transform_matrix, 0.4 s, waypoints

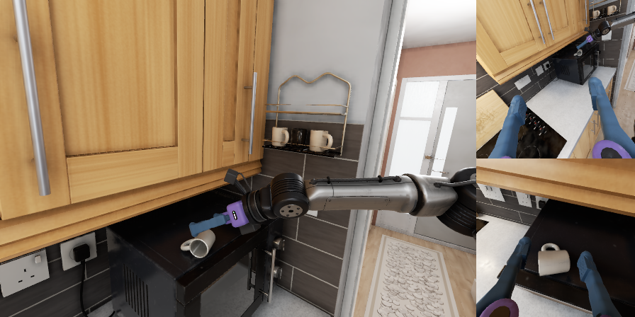R 644 -303 76, 84 20 -51, 14 -98 -16, 77. L 315 355 214, 69 -70 -19, -71 -70 0, 100. Camera 306 40 332, 59 -78 -20, -79 -61 5
right matrix: 0.526 0.141 0.839 0.644 -0.059 -0.978 0.201 -0.303 0.849 -0.155 -0.506 0.076; gripper: 0.077
left matrix: 0.133 -0.710 0.691 0.315 -0.136 -0.704 -0.697 0.355 0.982 -0.002 -0.190 0.214; gripper: 0.100

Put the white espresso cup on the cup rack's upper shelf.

right matrix: 0.629 -0.111 0.769 0.642 -0.253 -0.965 0.068 -0.301 0.735 -0.237 -0.635 0.080
left matrix: 0.133 -0.711 0.691 0.315 -0.136 -0.704 -0.697 0.355 0.982 -0.002 -0.190 0.214
